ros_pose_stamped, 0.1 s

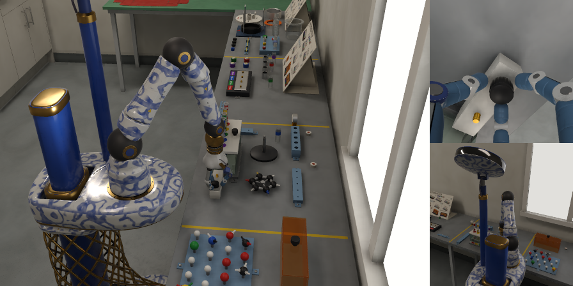R 327 185 60, 0 -1 -100, -100 -9 0, 36, tips 0 -26 147, 22 13 146, -23 13 147. Base. Camera 510 -1214 1173, -11 83 -55, 99 12 -1
pose: {position: {x: 0.3272, y: 0.1849, z: 0.0602}, orientation: {x: 0.737, y: -0.676, z: 0.003, w: 0.003}}
gripper: {position: 0.0360}
thumb: {thumb_x: 0.0000, thumb_y: -0.0259, thumb_z: 0.1467}
index: {index_x: 0.0222, index_y: 0.0133, index_z: 0.1465}
middle: {middle_x: -0.0229, middle_y: 0.0129, middle_z: 0.1470}
base: {forward: 0.0000, left: 0.0000, turn_left: 0.000}

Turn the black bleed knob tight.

pose: {position: {x: 0.3270, y: 0.1849, z: 0.0602}, orientation: {x: 0.747, y: -0.664, z: 0.002, w: 0.004}}
gripper: {position: 0.0361}
thumb: {thumb_x: 0.0000, thumb_y: -0.0261, thumb_z: 0.1468}
index: {index_x: 0.0217, index_y: 0.0136, index_z: 0.1465}
middle: {middle_x: -0.0231, middle_y: 0.0133, middle_z: 0.1470}
base: {forward: 0.0000, left: 0.0001, turn_left: 0.000}
